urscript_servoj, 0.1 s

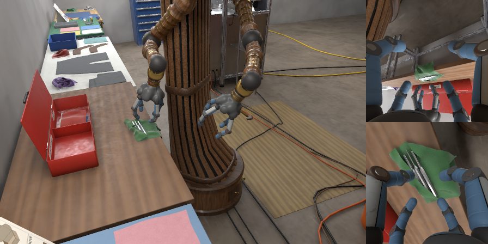R joints 14 -52 53 134 23 -103 -28, -88 -541 943, -30 -5 -95, 87 -41 -25, 75, tips 0 -48 179, 47 0 179, 0 47 179, -47 0 179. L joints -50 47 -39 46 63 -87 -138, 241 -474 932, -56 -12 -82, 71 -57 -40, 119, tips 0 70 179, 70 0 179, 0 -69 179, -69 0 179. Torso joints 531. Base. Camera 654 -1505 1599, -42 75 -51, 88 47 -3
servoj([0.2410, -0.9061, 0.9203, 2.3301, 0.4066, -1.8026, -0.4814]) # right
rq_move(157) # right
set_thumb([0.000, -0.048, 0.179]) # right
set_index([0.047, 0.000, 0.179]) # right
set_middle([0.000, 0.047, 0.179]) # right
set_ring([-0.047, 0.000, 0.179]) # right
servoj([-0.8670, 0.8228, -0.6874, 0.8056, 1.0911, -1.5271, -2.4130]) # left
rq_move(99) # left
set_thumb([0.000, 0.070, 0.179]) # left
set_index([0.070, 0.000, 0.179]) # left
set_middle([0.000, -0.069, 0.179]) # left
set_ring([-0.069, 0.000, 0.179]) # left
set_torso([0.531])
set_base([0.000, 0.000, 0.0000])

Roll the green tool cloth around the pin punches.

servoj([0.2313, -0.8510, 0.9338, 2.3067, 0.3704, -1.8951, -0.3690]) # right
rq_move(168) # right
set_thumb([0.000, -0.043, 0.179]) # right
set_index([0.042, 0.000, 0.179]) # right
set_middle([0.000, 0.042, 0.179]) # right
set_ring([-0.042, 0.000, 0.179]) # right
set_thumb([0.000, 0.069, 0.179]) # left
set_index([0.069, 0.000, 0.179]) # left
set_middle([0.000, -0.070, 0.179]) # left
set_base([0.000, 0.000, -0.0004])
